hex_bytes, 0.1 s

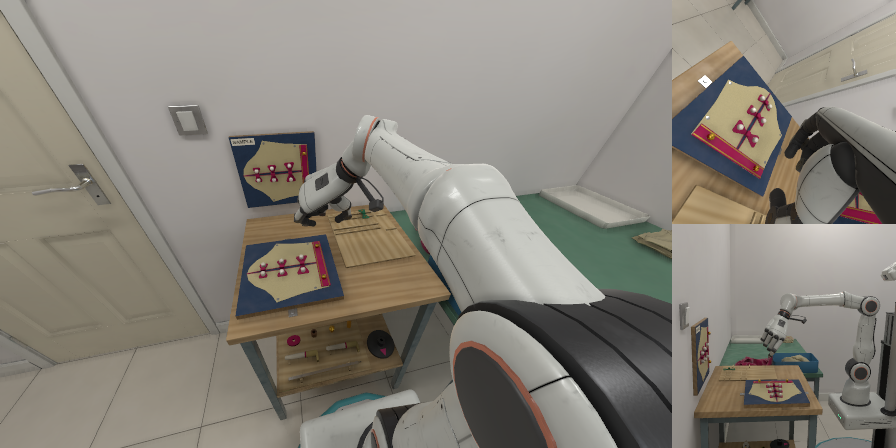R -29 389 533, 9 90 43, -99 13 -5, 32, tips 21 30 161, 22 105 163, 9 62 105, -14 57 93, -30 55 84. Base. Head -14 37. Camera 553, 0 60 80, 100 0 0

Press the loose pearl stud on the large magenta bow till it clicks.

73A70A80D8696B37FDACF8177E68238087F080C800800800800800800800800800800800800800800
